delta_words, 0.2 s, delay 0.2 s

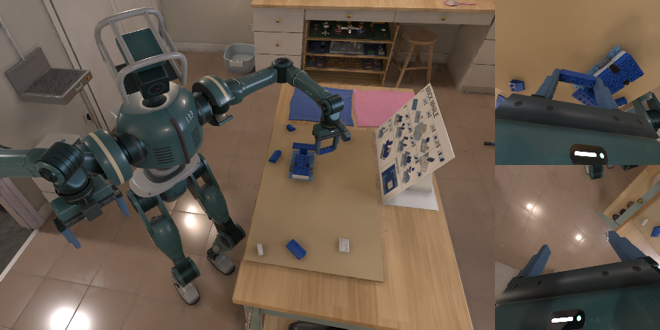R -370 630 439, 0 100 0, 74 0 68, 110. L 261 906 966, 1 100 1, -95 1 -31, 63. Base. Camera 1008, -4 71 70, 100 5 0

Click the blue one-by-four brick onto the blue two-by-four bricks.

R right 0 L left 85 down 5 near 34 cw 27 tipleft 1 close 10 B500500500
